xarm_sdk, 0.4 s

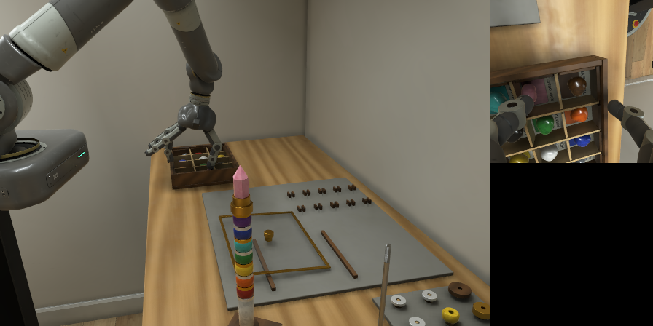R 355 413 76, -22 -1 -98, -97 -5 22, 100, tips 0 -63 176, 30 123 159, 0 60 178, -30 125 156. Base. Camera 555 -752 486, -3 94 -35, 100 2 -3
arm.set_servo_cartesian([355.0, 412.9, 75.8, 167.3, 0.2, -87.3])
arm.set_gripper_position(557)
arm.move_thumb(0.0, -63.0, 176.0)
arm.move_index(30.3, 122.8, 158.7)
arm.move_middle(0.0, 60.1, 178.4)
arm.move_ring(-30.3, 124.9, 156.5)
base.move(0.0, 0.0, 0.0)

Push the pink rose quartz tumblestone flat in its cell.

arm.set_servo_cartesian([341.2, 411.9, 72.9, 166.8, 0.1, -87.2])
arm.set_gripper_position(562)
arm.move_thumb(0.0, -63.0, 176.2)
arm.move_index(30.3, 125.0, 156.9)
arm.move_middle(0.0, 60.4, 178.4)
arm.move_ring(-30.3, 125.4, 156.4)
